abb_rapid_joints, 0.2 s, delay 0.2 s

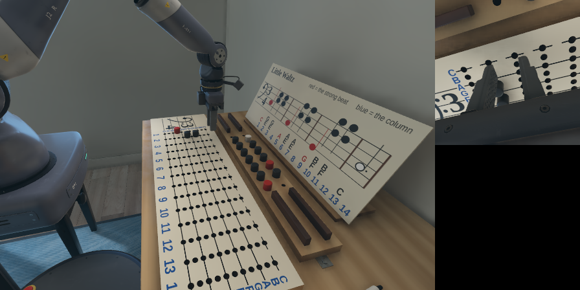R joints -22 53 75 0 52 22, 542 194 53, -1 0 -100, -1 -100 0, 30. Torso joints 506. Base. Camera 359 -481 383, 25 83 -50, 96 -28 1
MoveAbsJ [-21.8,53.4,74.9,0.0,52.0,22.4], vmax, fine, tool0;
g_MoveTo 29.9;
Set_torso [506.3];
Set_base [0.0,0.0,0.0];

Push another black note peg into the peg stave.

MoveAbsJ [-15.6,59.2,63.7,-0.1,57.4,16.3], vmax, fine, tool0;
Set_base [0.1,-0.1,0.0];
